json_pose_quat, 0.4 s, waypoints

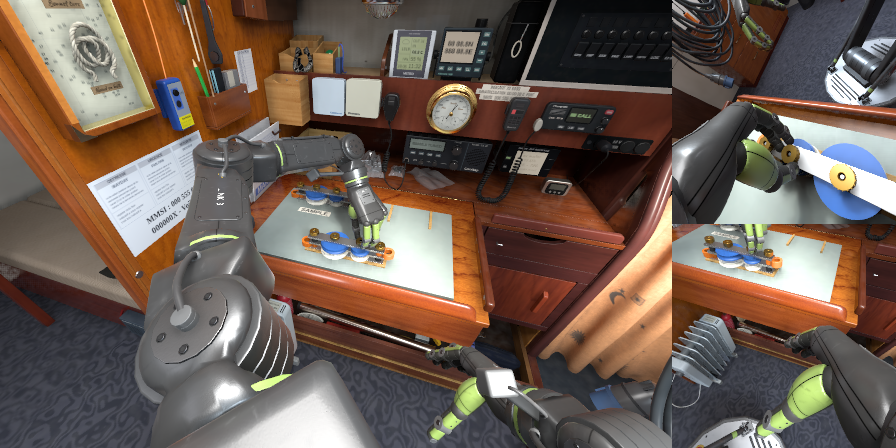R 283 141 63, -42 30 -86, 73 67 -12, 96, tips 15 -12 123, 21 106 124, 4 106 125, -13 107 122, -28 104 102. L 382 484 70, 1 0 -100, 2 100 0, 20, tips 15 -29 124, 24 -65 125, 6 -63 125, -10 -43 56, -22 -42 50. Base. Head 59 38. Camera 66 78 529, 40 67 -62, 86 -51 0
{"right": {"position": [0.283, 0.141, 0.063], "rotation": [0.263, -0.402, -0.875, -0.051], "gripper": 0.096, "thumb": [0.015, -0.012, 0.123], "index": [0.021, 0.106, 0.124], "middle": [0.004, 0.106, 0.125], "ring": [-0.013, 0.107, 0.122], "little": [-0.028, 0.104, 0.102]}, "left": {"position": [0.382, 0.484, 0.070], "rotation": [0.003, 0.009, 1.000, 0.001], "gripper": 0.020, "thumb": [0.015, -0.029, 0.124], "index": [0.024, -0.065, 0.125], "middle": [0.006, -0.063, 0.125], "ring": [-0.010, -0.043, 0.056], "little": [-0.022, -0.042, 0.050]}, "base": [0.000, 0.000, 0.000], "head": [1.037, 0.672]}

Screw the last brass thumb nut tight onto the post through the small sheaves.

{"right": {"position": [0.282, 0.141, 0.063]}, "left": {"position": [0.380, 0.484, 0.072], "rotation": [0.001, -0.413, 0.911, 0.001], "gripper": 0.028, "thumb": [0.015, -0.026, 0.124], "index": [0.024, -0.068, 0.125], "middle": [0.006, -0.068, 0.125], "ring": [-0.010, -0.043, 0.058], "little": [-0.021, -0.040, 0.052]}}
